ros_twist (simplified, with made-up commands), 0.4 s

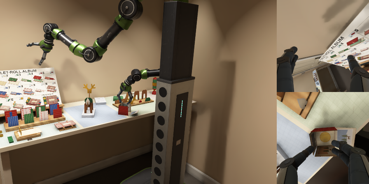R 319 56 98, 5 4 -100, -83 -55 -6, 45, tips 0 -32 146, 12 31 147, -12 30 147. L 710 565 449, 74 40 -54, -47 -26 -84, 126, tips 0 75 145, 12 -74 147, -12 -74 147. Base. Camera -943 1130 641, 69 -67 -27, -69 -73 4

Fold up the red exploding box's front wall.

right_twist: {linear: {x: -0.151, y: -0.102, z: -0.054}, angular: {x: 0.15, y: -0.29, z: -0.02}}
right_gripper: {position: 0.046}
right_thumb: {thumb_x: 0.000, thumb_y: 0.000, thumb_z: 0.000}
right_index: {index_x: 0.000, index_y: 0.000, index_z: 0.000}
right_middle: {middle_x: 0.000, middle_y: 0.000, middle_z: 0.000}
left_twist: {linear: {x: 0.000, y: 0.000, z: 0.000}, angular: {x: 0.00, y: 0.00, z: 0.00}}
left_gripper: {position: 0.126}
left_thumb: {thumb_x: 0.000, thumb_y: 0.000, thumb_z: 0.000}
left_index: {index_x: 0.000, index_y: 0.000, index_z: 0.000}
left_middle: {middle_x: 0.000, middle_y: 0.000, middle_z: 0.000}
cmd_vel: {linear: {x: 0.000, y: 0.000}, angular: {z: 0.000}}
